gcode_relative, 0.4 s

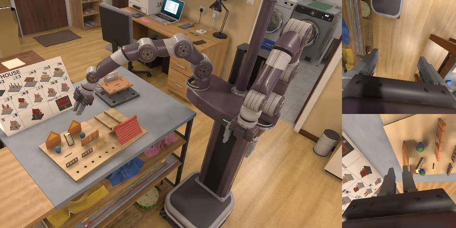R 569 -532 154, 35 -21 -91, 7 98 -20, 20. L 303 203 298, 0 0 -100, 0 100 0, 94. Base. Camera 1065 445 1013, -62 -48 -63, -68 73 11

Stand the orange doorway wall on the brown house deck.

T1 G91 G1 X4.5 Y84.4 Z-34.9 A9.5 B5.0 C6.2 S19.8
T2 G91 G1 X-0.2 Y0.5 Z0.0
